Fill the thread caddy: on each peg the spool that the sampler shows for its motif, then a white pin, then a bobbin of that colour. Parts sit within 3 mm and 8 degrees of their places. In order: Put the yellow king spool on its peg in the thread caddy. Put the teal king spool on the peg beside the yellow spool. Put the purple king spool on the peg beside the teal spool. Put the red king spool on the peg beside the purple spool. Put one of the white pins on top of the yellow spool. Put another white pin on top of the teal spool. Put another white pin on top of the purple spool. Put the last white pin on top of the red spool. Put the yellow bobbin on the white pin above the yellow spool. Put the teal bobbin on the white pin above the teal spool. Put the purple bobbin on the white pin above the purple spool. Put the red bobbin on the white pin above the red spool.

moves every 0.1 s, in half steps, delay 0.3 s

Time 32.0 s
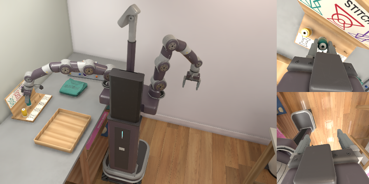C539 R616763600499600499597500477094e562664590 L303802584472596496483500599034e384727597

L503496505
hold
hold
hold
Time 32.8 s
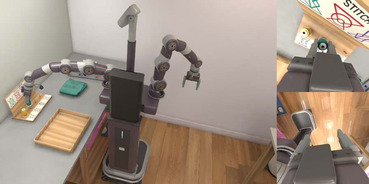C539 R616763600500600499597500477094e562664590 L303802584472596496483500599034e384727598

L503516501
L503520501
L503524501
L503524501
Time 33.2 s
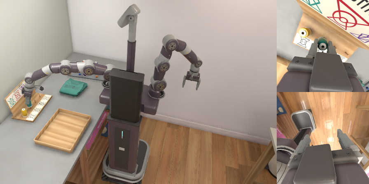C539 R616763600500600500597500477094e562664590 L303807584472596496483500599034e384730597

L503520501
L503514501
L501508502
L503506501
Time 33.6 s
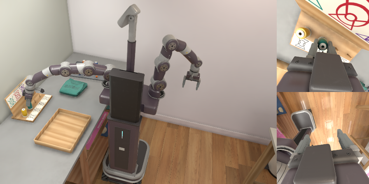C539 R616763600500600499597500477094e562664590 L303812584472596496483500599034e383733597

hold
hold
L503500501500500500514
hold
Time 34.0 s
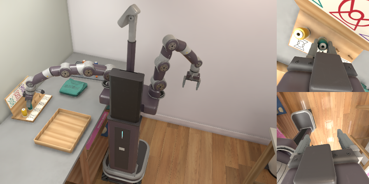C539 R616763600500600499597500477094e562664590 L303814584472596496483500599034e383735597

hold
L501496502
hold
hold
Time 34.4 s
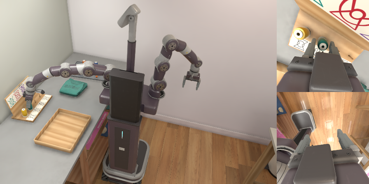C539 R616763600500600500597500477094e562664590 L303814584472596496483500599048e383735597

hold
L503474501
L506450506
L527446533497508499500
L550458562497518499500
L563472582497524499500
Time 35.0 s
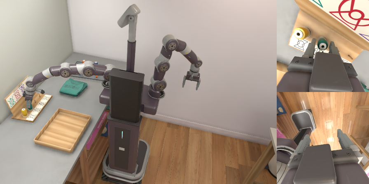C539 R616763600500600500597500477094e562664590 L303811584472596496483500599048e384731598

L567484589497526499500
L564492593499524498500
L562496593499524498504
L561498594499524498500
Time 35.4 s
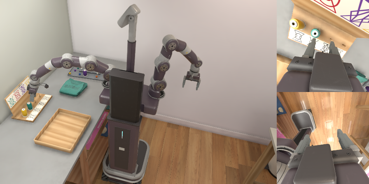C539 R616763600500600499597500477094e562664590 L313803597471596497496502600048e390712605

L562498596499524498500
L560498597500524500500
L558500598502524499500
L558500598502524499500
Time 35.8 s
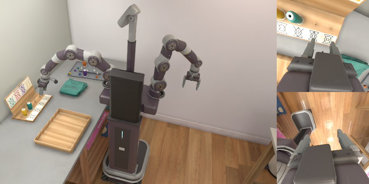C539 R616763600500600499597500477094e562664590 L326803617472596501514503599052e397703615

L557498596502524499500
L557498596502524499500
L558498598502522499500
L558500598502522499500
